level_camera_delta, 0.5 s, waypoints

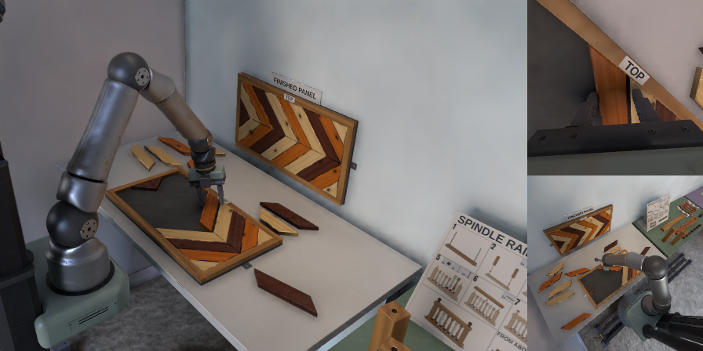R -114 862 1352, 17 98 -1, 98 -17 -6, 53. Base. Camera 888, 3 49 87, 100 -6 0

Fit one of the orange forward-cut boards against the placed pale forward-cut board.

R506499493500500500499 B500500500
